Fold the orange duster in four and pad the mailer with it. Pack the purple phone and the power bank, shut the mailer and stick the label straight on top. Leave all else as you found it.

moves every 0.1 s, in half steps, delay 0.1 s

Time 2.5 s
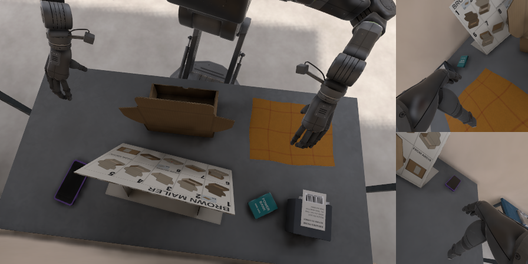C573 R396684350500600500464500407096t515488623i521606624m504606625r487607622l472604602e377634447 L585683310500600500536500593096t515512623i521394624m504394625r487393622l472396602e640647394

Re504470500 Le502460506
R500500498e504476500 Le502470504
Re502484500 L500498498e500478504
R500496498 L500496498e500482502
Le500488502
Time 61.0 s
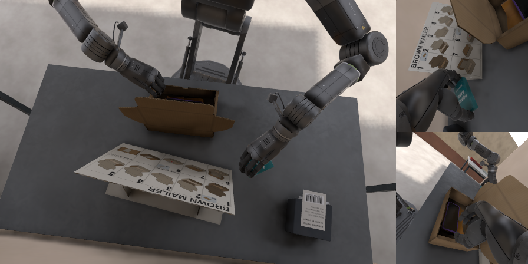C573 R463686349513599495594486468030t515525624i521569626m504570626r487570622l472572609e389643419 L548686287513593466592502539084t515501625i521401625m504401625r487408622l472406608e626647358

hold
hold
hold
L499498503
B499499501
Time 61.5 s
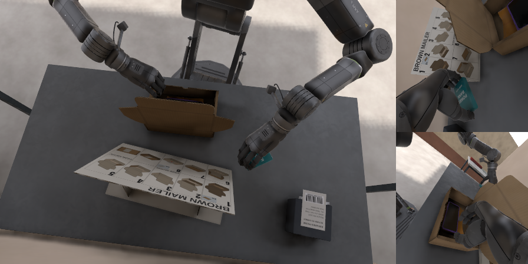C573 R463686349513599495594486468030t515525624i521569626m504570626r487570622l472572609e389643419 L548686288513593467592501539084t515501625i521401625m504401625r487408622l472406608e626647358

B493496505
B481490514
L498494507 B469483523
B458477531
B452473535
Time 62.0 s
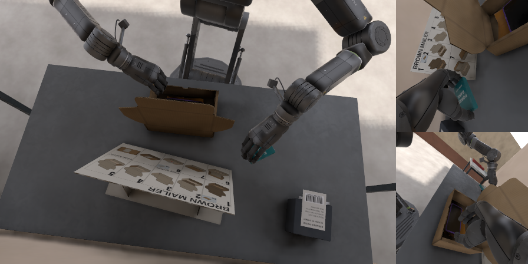C573 R465686354513599496595487471030t515525624i521569626m504570626r487570622l472572609e387643422 L552687296514594468590501543084t515501625i521401625m504401625r487408622l472406608e628647371

B449472537
B451473536
B457476533
B466480526
B478487517
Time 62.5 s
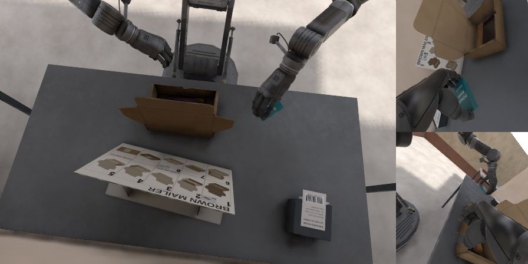C573 R468685381514599497598486486030t515525624i521569626m504570626r487570622l472572609e382643436 L563685337519593469583502556084t515501625i521401625m504401625r487408622l472406608e627647422

B491495507
hold
hold
hold
hold
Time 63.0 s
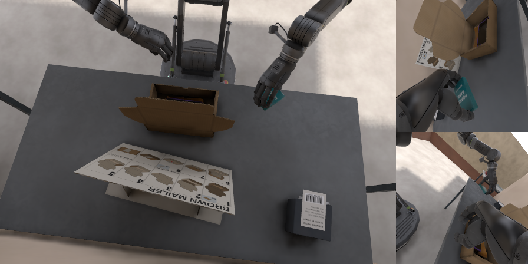C573 R469686382514599498598486487030t515525624i521569626m504570626r487570622l472572609e381643436 L564686340519594470582501557084t515501625i521401625m504401625r487408622l472406608e626647425

hold
hold
hold
Lt501472500i499520502
hold
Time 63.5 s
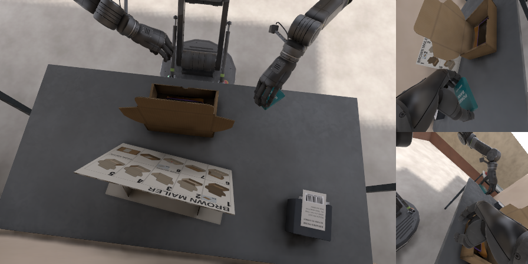C573 R468686383514599498598486487030t515525624i521569626m504570626r487570622l472572609e381643437 L564686341519593470582501557084t515501625i521401625m504401625r487408622l472406608e626647426

hold
R486502474 L451500497500516500500
R474508445 L402502489500532500500
R466510426 L373506485500538500500
R465512424 L375510483500536500500
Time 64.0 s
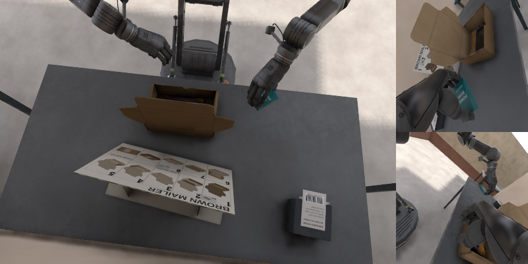C573 R466686378514599498598486487030t515525624i521569626m504570626r487570622l472572609e383643435 L555686340516593468588502548084t515502625i521403625m504402625r487408622l472406608e621651421

R466510426 L377512485500536500500
R469510434 L379510488498536500500
R480506458 L377508489498536500500
L377508489498534500500
L377508487500532500500
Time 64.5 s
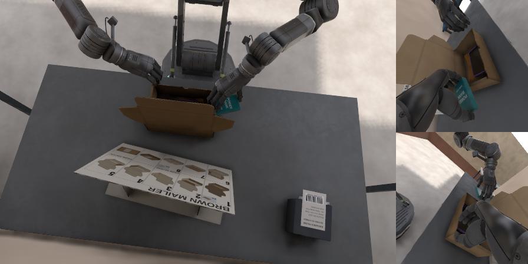C573 R459690360514599498598486488030t515525624i521569626m504570626r487570622l472572609e389645427 L520690334505593464599501516084t515502625i521403625m504402625r487408622l472406608e596659402

L379510486500532500500
L378512480500532502500
L390514477498528502500
L429508483498516502500
L473502496498506500500
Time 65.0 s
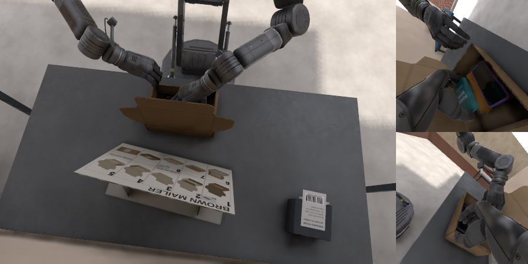C573 R458690360514599498598486487030t515525624i521569626m504570626r487570622l472572609e388645427 L490694329495593465599501489084t515502625i521403625m504402625r487408622l472406608e572657391

hold
L506496503
R502498502
hold
hold
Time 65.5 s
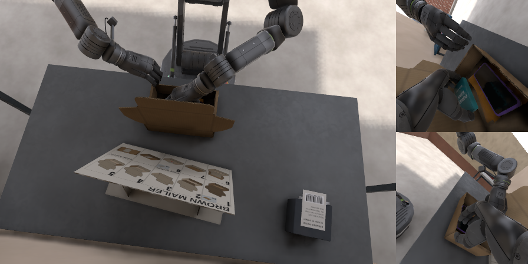C573 R459690361514599498598486487030t515525624i521569626m504570626r487570622l472572609e388645427 L489694329495593464599501488084t515502625i521403625m504402625r487408622l472406608e572657391

R502498500 L504498499
hold
hold
hold
L502520498
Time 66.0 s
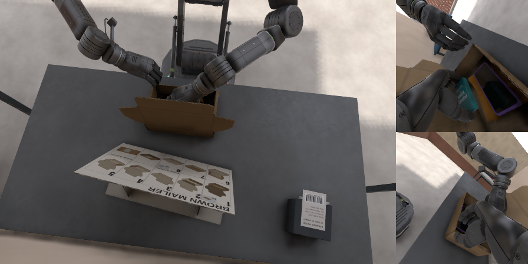C573 R459690360514599498598486487030t515525624i521569626m504570626r487570622l472572609e389645427 L489694328495593464599501488084t515502625i521403625m504402625r487408622l472406608e572657391

L501544494500502500500
L501560492
L498560488
L499552492
L501542496
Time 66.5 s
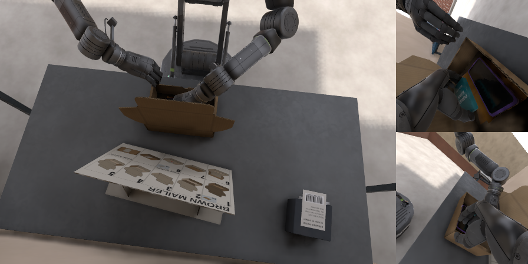C573 R459690360514599498598486487030t515525624i521569626m504570626r487570622l472572609e389645427 L489706326495593465599501488084t515502625i521403625m504402625r487408622l472406608e568661393

L502528500
L502520500t500478501i500514502m500507500
L502512502t500493501i500505501m500503500
Lt500501500i500499500m500499500r500499500
Li500499500m500499500r500498500l500499499
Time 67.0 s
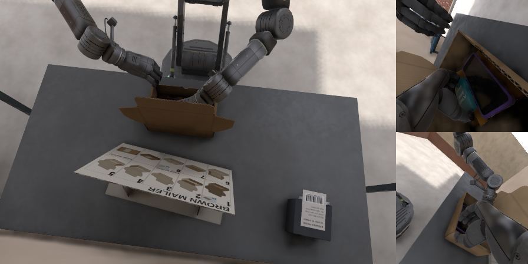C573 R458690360514599498598486487030t515525624i521569626m504570626r487570622l472572609e389645427 L488712325494593464599501488086t514503624i521402625m504402625r487408622l472406608e566662394

Lt501501500i501498500m500498500r500497500l500498499
Lt501501500i501498500m500498500r500497500l500497499
Lt501505499i500498500m500495500r500493500l500493497
Lt501506499i500496499m500495500r500489500l500492497
Lt500505499i500496499r500492500l499492496
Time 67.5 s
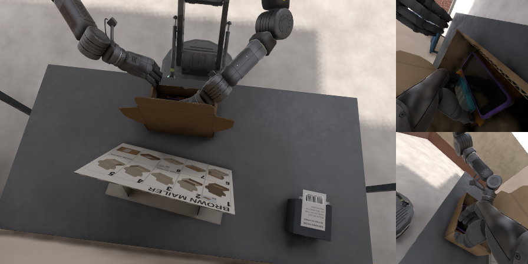C573 R459690360514599498598486487030t515525624i521569626m504570626r487570622l472572609e389645427 L489713325495593464599501488095t515507624i521397625m504397625r487401622l473403606e566662394

Li500498500r500495500
hold
hold
hold
hold
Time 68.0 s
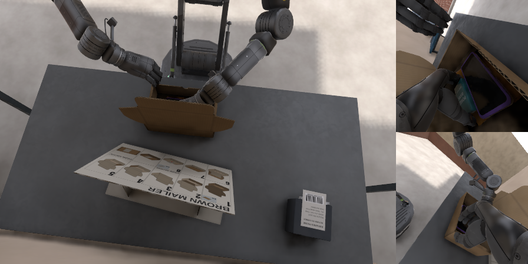C573 R459690360514599498598486487030t515525624i521569626m504570626r487570622l472572609e389645427 L489713325495593464599501487096t515511623i521396625m504395625r487394622l472396603e566662394

hold
hold
hold
hold
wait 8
R497498448t500504500i500495500m500495500r500495500l500496500 L501480506
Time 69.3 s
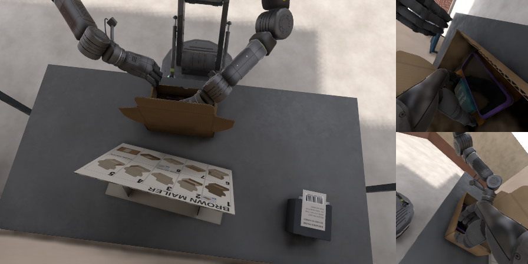C573 R459690360514599498598486487030t515525624i521569626m504570626r487570622l472572609e389645427 L489713325495593464599501487096t515511623i521396625m504395625r487394622l472396603e566662394

R495498404t500505500i500494500m500494500r500494500l500495500e555494430 L501458510
R497496422i500494500m500494500r500494500l500495500 L504430512
R502496467t500504500i500494499m500494499r500494500l500495500 L506410515500498502500t500493501i500502500m500503500r500502500l500502501
Rt500504500i500494500m500494500r500494500l500495500 L503392524499494506500t500487501i500508500m500509500r500508500l501506503
Ri500494500m500494500r500494500l500495500 L504384530497490510500t500484501i500510500m500512500r500511500l501508504
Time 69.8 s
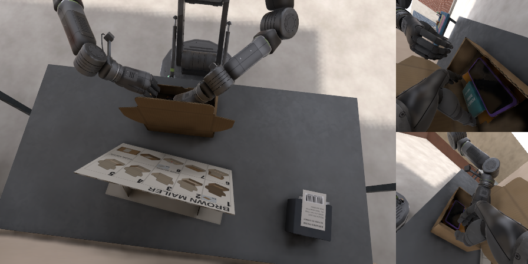C573 R458690346514599499598486487018t515530624i521562626m504562626r487563622l472566609e396644418 L489701327494593464599502488096t515510623i521397625m504395625r487394622l472397603e570660392

Rt500504500l500495500 L504380530498482516500t500487500i500508499m500512500r500511500
Rt500504500l500496500 L502376528499476520500t500487500i500509499m500512500r500511500l500507503
Rt500504500 L501374522499470522500t500485500i500512500m500512500r500511500l500510503
Rt500504499i500497499m500498499 L502374514501466524500t500484500i500513500m500512500r500511500l500510502
R500498502t500501500i501500500m500500499 L499374504507458525500i500513500m500512500r500511500l500511501
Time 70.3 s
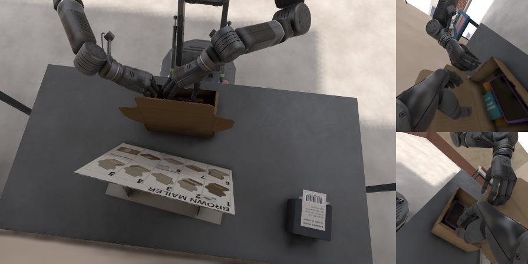C573 R458690347514599498598486487006t515536624i521556626m504557626r487557622l472559609e396644418 L489671334488591461599515505057t515487624i521414625m504415625r487412622l472409608e579656392

Rt500501500i500501500 L497380496511452525500t500498500i500512500m500512500r500512500l500511500
Ri500501500m500501500 L494398485515448522500t500499500i500505500m500505500r500511500l500511500
Rm500500501 L495420476519446522500t500499500i500505500m500505500r500506499l500504500
L492442469519444520500t501495499i500502500m500501500r500504499l500504500
L491460463518442516500t501500500m500502500l500501500
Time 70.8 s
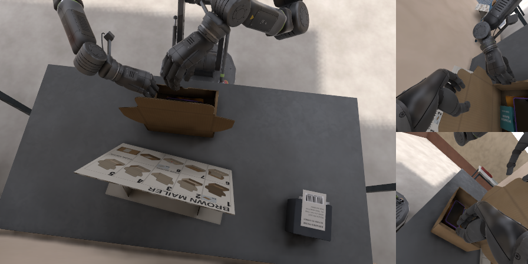C573 R458690347514599498598486487003t515538624i521556625m504556625r487557622l472559609e396644418 L488642331485592465580532550032t515477624i521429625m504429625r487429622l473425609e571650386

L490472459516440512500t500496499i500503499m500502499r500501500l500503500e447470481
L490480459513440508500t501488497i500507498m500504499e457454478
L490482459511440505500t500498500i500501500m500501500e453448478
L493480463510442503500t499504501i500497501m500499501e443452482
L495486478506462501500t499508502
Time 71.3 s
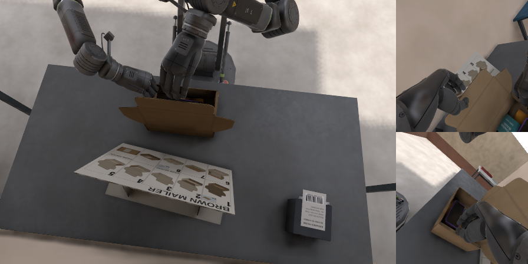C573 R458690347514599498598486487003t515538624i521556625m504556626r487557622l472559609e396644418 L485637320494596471541529586021t516469623i521434624m504432625r487430621l472428609e558640381

L499492492
hold
hold
hold
hold
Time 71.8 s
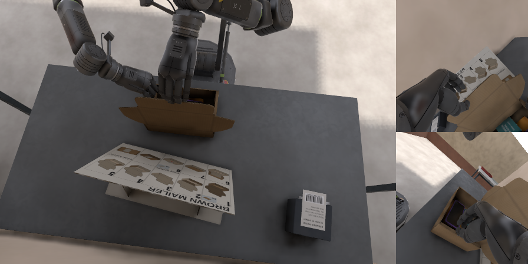C573 R458690347514599498598486487003t515538624i521556625m504556626r487557622l472559609e396644418 L485635318497596472530527591030t515476624i521431625m504431625r487430621l472428609e555638381

R502510500500498500500 L503518495
R502522498 L505536489500498500500t500497500i500502500m500503500r500502500l500503500
R504526497500498500500 L504546485t500494500i500505500m500505500r500504500l500505500
R504522499 L502544488m500506500r500504500l500505500
R504518499 L501536492t500495500i500505500m500506500r500504500l500506500
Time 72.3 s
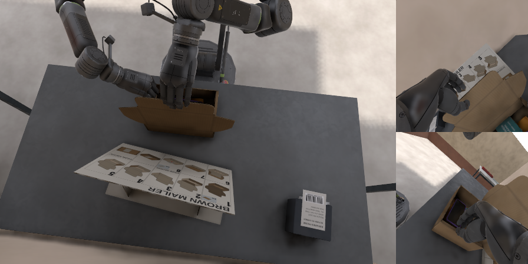C573 R458693346514599498598486489003t515538624i521556625m504556626r487557622l472559609e398646417 L485641316497596472530527592025t515473624i521433625m504433626r487432621l472431610e556641382

R502514502 L501524496t500496500i500505500m500506500r500504500l500506500
R502512502 L502512498t500496500i500505500m500506500r500504500l500506500
R500512502 Lt500496500i500505500m500506500r500504500l500506500
R500508502 L502498502t500496500i500505500m500506500r500504500l500506500
Lt500496500i500505500m500506500r500504500l500506500
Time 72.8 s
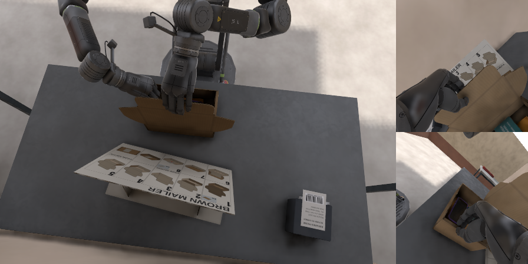C573 R458697346514599498598486489003t515538624i521556625m504556626r487557622l472559609e399648417 L485648314497596472530527592009t515466624i521440625m504443626r487438621l472440610e556644383

Rt499499501 Lt500495500i500505500m500505500r500505500l501505500
Lt500495500i500505500r500505500
Lt500499499i500502499m500501499r500506500l500503500
Rt500498500 Lt501489495i500506497m500504497r500509500l500504500
Lt502478491i499511495m500506496
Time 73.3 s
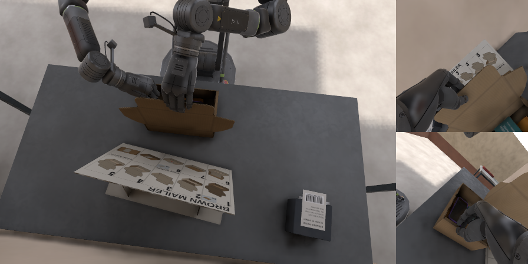C573 R458698346514599498598486489003t515538624i521556625m504556626r487557622l472559609e399648417 L485647314497596472530527592001t515463625i521446626m504448626r487447622l472448610e556644383

Lt503472487i499514494m501508496
Lt503474488r501504498
Rt499498501 Lr502505498l501502499
Li499514494m500508496
L502494502
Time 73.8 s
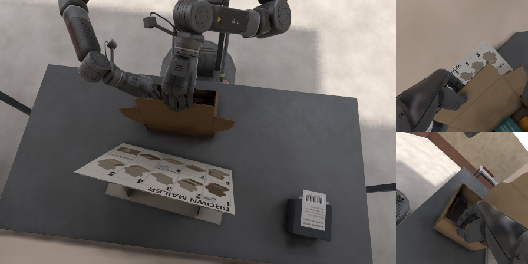C573 R458698346514599498598486489004t515537624i521556625m504556626r487557622l472559609e399648417 L485648314497596472530527591000t516460624i521447625m505449625r488451622l472451610e556644383

hold
L503494504
L503494504
Rt500502499
hold
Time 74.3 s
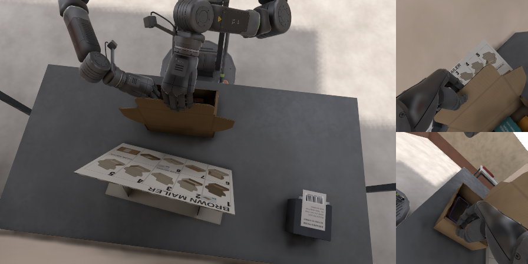C573 R458698346514599498598486489006t514535625i521556625m504556626r487557622l472559609e399648417 L485648314497596473530527591000t516460624i520447625m504449625r488452622l472451609e557644383

Rt501502499 L503498506492498501500
Rt501503499 L504502512478498503500
Rm499500499 L505506520466500505500
L506508525462500505500
Rt501504500i500500501 L506510525464500505500
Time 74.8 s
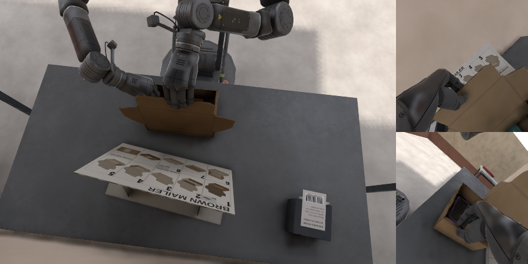C573 R458698346514599498598486489006t515536624i521556625m503557625r487557622l472559609e399648418 L486648317495589455529545584000t516460624i520447625m504449625r488451622l472450610e562651386

L505514524462498505500e532540526
L505516522462498505500
Rt501504499m501499500 L505520520464498505500
Ri500499499 L504526518464498505500t502475489r501506497l502503499
L504530516462498505500
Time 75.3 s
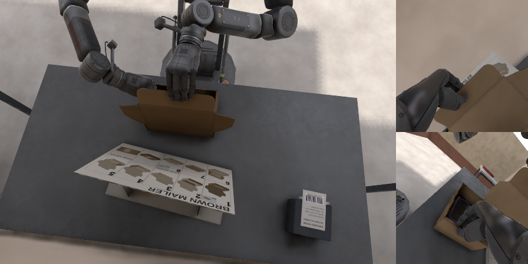C573 R458698346514599498598486489005t514537625i521557626m504557625r487557622l472559609e399648417 L486649321492570429527570566000t516460623i520446625m504449625r488451622l472449610e568660393

Rt502504498 L504536516462498505500
Rm500499500 L504542514464498505500
L503548510464500505500
L503552506466500505500t502477490e509534535
Rt502505499i500498499 L503552504468498504500e504528528
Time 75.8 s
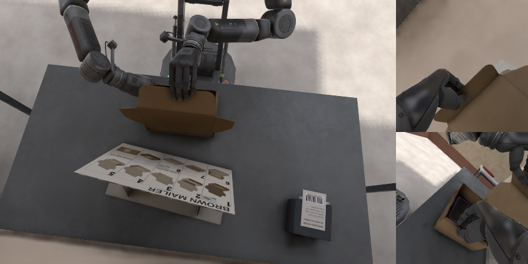C573 R458698346514599498598486489005t515536624i521557626m504557625r487557622l472559609e399648417 L486655324489542410524589539000t515459623i520446625m503449625r488452622l473452609e572670402

L503550504470498504500
L502540502478500503500
L502526500
L502516500498500500500
hold
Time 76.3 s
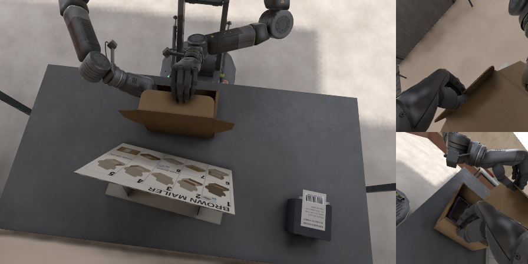C573 R458698346514599498598486489005t515537624i521557625m504557625r487557622l472559609e399648417 L486660325489526404522595523000t516460624i520446625m503449625r488453621l474452609e572673405

Rt502505499m500499500
L502510498t501475489r500503498l499500500
Rt502506499 Lt501481492i500511495m501506497r500502499
L502500502512500500500t500493498i500504499m500502499r500501500l500499500
L503492506520500499500t500501500i500499500m500499500r501500500
L503484506524500497500t500501500m500499500r500499500l501498500
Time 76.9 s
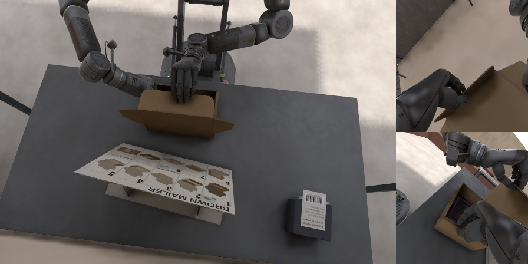C573 R458698346514599498598486489004t515537625i521557625m504557626r487557622l472559609e399648417 L486659325489531406522593528000t516462624i520446625m503448625r488452622l473452609e572673405

L502480502526498496500t500501500i500498500m500498500r500498500l500498500
Rt501506498 L502476498528498496500t500502500i500498500m500498500r500497500l500497500
Ri499498500m500498499 L501474496528500496500t500505500i500494500m500493500r500494500l499493500
L501476492528500496500t500509500i500489500m500488500r500483499l500487501
R502496502t501505498i500497500 L501476492528500496500i500489499m501487500r500482501l499486500
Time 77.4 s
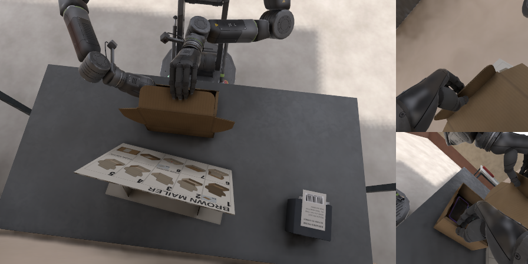C573 R458698346514599498598486489004t515537625i521557626m504557625r487557622l472559609e399648417 L487655325490552415525584549013t515467624i520438625m503440625r488443622l473444609e571670401

R502480502 L502474500522500497500i500491499m501493500r500489500e493474475
R502462500498502500500t501503498i500500499m500501499r500502500l500502500 L504472512516500498500i501500500m500499500r500498500l500494500
R500444498494514497500t500494499i500507499m500508499r500508500l500508500 L505472520510500499500
R497438496487528494500t499484501i500514500m500514500r501509499l499512500 L506470525506500499500i500504501m500501500
R495436491483542490500t499485502m500511501r500510500l500509500e452484545 L508470529504500499500r500501500
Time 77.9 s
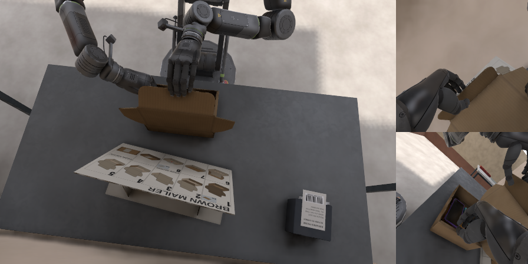C573 R458689345515599493597483480013t516534623i521562625m504563624r487563622l472566609e394645420 L487649327491563423526576560023t516472624i521434625m504434625r488433622l473432609e570666397

R492442489480550489500l501506500e452484549 L512470529504500501500t499503500i500498500m500497500r500498500l500497500
R492442487482556484500i500503500e454486551 L528468512513498506500t499504500i500497500m500496500r500497500l500496500
R490442485483556480500i500501500m500501500e462488546 L548466495526496513500m500497500r500497500
R487438482487554476500 L564464483534496515500t500502500
R485438480492552473500 L569466476537498517500
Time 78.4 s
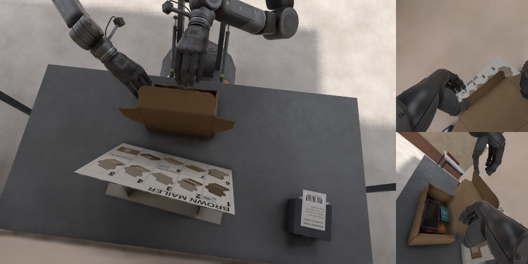C573 R455674340521593470575465444030t515524625i521569625m504569625r487569622l473572609e384642431 L495642330488574434520567571029t515476624i521431626m504431625r488431622l473429609e573663395

R481438476498552470500 L573470470539498519500
R476438473502552467500 L576474467539498521500e537468487
R471442468508550467500 L576486463539500523500e541472492
R471448466514548466500 L575498461538502525500
R473456461521544465500 L571518460536502525500
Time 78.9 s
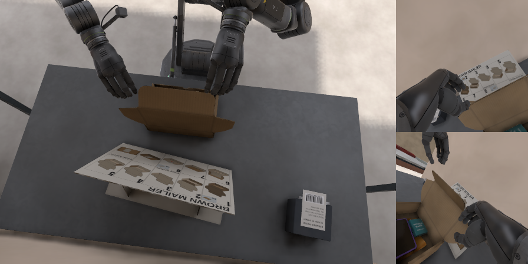C573 R449659332531588462532453418030t515524625i521569625m504569625r487569622l473572609e383642434 L513638322472588462509542590030t515476624i521431626m504431625r488430622l473429609e582656393

R472464459528542466500 L567534459534502526500
R474476457534538465500 L559550458532502526500
R476490459536536467500 L553560458530502528500
R478504459538534467500 L547568459526502527500
R483516466534528467500 L538568465521502523500
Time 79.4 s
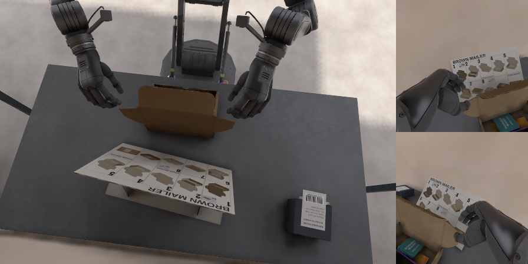C573 R443655322546585476491477403030t515524625i521569625m504569625r487569622l473572609e389642425 L526651312450586487504518598030t515476624i521431626m504431625r488430622l473429609e588658397

R491512479521518479500 L521546479514500514500
hold
L500498502
L501496504498500500500
hold
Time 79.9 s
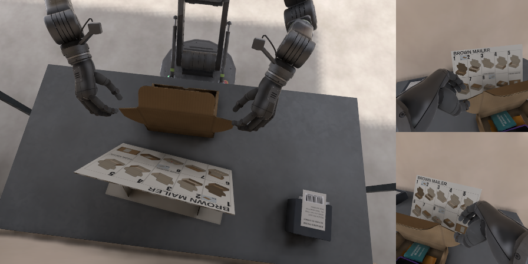C573 R442657319552583480481488403030t515524625i521569625m504569625r487569622l473572609e391642422 L529657309445583492503512599030t515476624i521431626m504431625r488430622l473429609e588660398

L500498502
R506506501500500500500 L494506501
R514520500502502500500 L484518500502502500500
R522534501 L476532501
R526540498 L474538502
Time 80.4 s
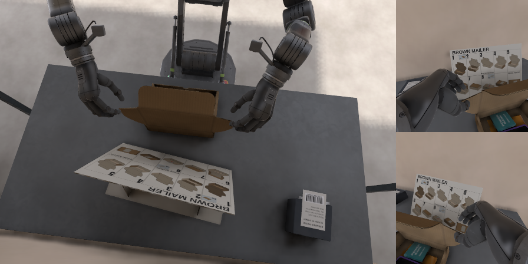C573 R444661319552583480480489403030t515524625i521569625m504569625r487569622l473572609e392644422 L526660309445583493504511599030t515476624i521431626m504431625r488430622l473429609e586661398

R524538499t500506500i500495500m500495500r500494500l500495500 L476538503t500494500i500506500m500505500r500505500l500505500
R522530499 L478530505
R518524502t500506500i500495500m500495500r500494500l500495500 L485524506i500506500m500505500r500505500l500505500
R514518502t500505500i500495500m500495500r500494500l500495500 L489520506t500495500i500506500m500505500r500506500l500505500
R510512501t500505500i500495500m500495500r500494500l500495500 L490514503t500496500i500506500m500505500r500505500l500505500
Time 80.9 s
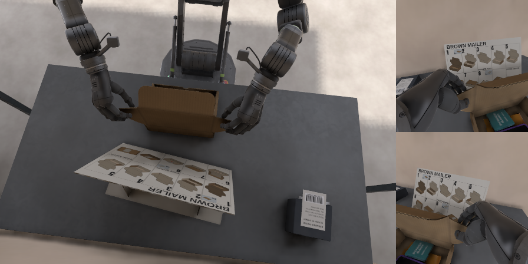C573 R449668318552583480480489403018t515531625i521564625m504564625r487563622l473567609e395648422 L522668310445583493504511599018t515470624i521438626m504436625r488436622l473434609e584664400

Rt500505500i500495500m500495500r500494500l500495500 Lt500496500i500507500m500505500r500506500l500506500
Rt500505500i500495500m500495500r500494500l500495500 Lt500495500i500507500m500505500r500506500l500506500
Rt500505500i500495500m500495500r500494500l500495500 Lt500495500i500507500m500505500r500506500l500506500
Rt500505500i500494500m500495500r500495499l500495500 Lt500495500m500505500r500506500l500506500
Rt500501500i500494500m500495500l500495500 Lt500495500i500503499m500505500r500505500l500505500
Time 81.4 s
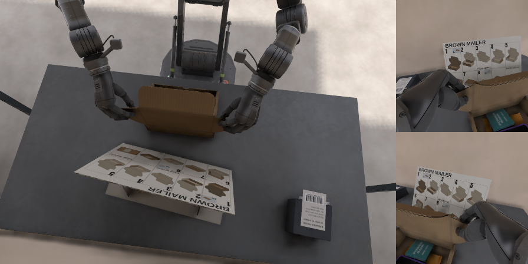C573 R450670318552583480480489403004t515537625i521556626m504556625r487554622l473558609e395649421 L521669310445583493504511599003t515463625i521447626m504444625r488445622l472443610e583665400

Rt500503499m500497500l500495500 Lt500495498i500506498m500501499r500505499l500505500
Rt501513496i500495498m500498499r501498499l500495500 Lt501485494i499511496m500502498r500503499l500505500
Rt502524490i499491495m500497497r501497499 Lt503475488i498516493m500505496r501504498
Rt503531486i499487493m501494496r501496498 Lt503472487i498517492r501504498
Li499518492m501505498
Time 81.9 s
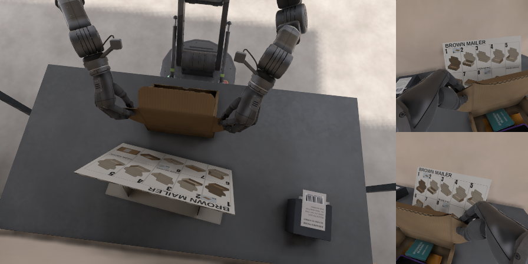C573 R450670318552583480481489403000t515540624i521553625m504553625r487553622l472551609e395649421 L520669310445583493504511599000t515460624i518448626m504448624r488449622l472450610e583665400

Rt503527487i498485493r501495498 Li501519492l501502499
R501496504500506500500r501496498 L501496506500494500500
R503496508500518500500 L499496510500484500500i496518492
R504496512500530500500i501484493m500493497 L500496514500470500500
R504496516500542500500l501498499 L498496516500458500500
